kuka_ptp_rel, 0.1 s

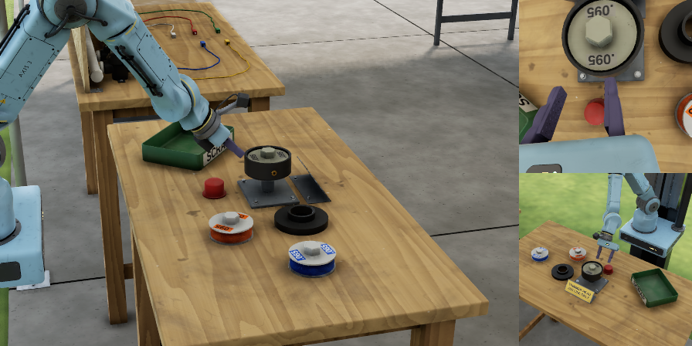R joints 29 32 37 122 41 -18 132, 610 13 113, 69 10 -72, 15 -99 0, 50. Torso joints 503. Camera 250 -1675 837, 22 89 -41, 97 -24 0

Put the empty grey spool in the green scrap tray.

PTP_REL {A1 -6.20, A2 -1.06, A3 -7.41, A4 -3.11, A5 4.97, A6 3.44, A7 -3.14}
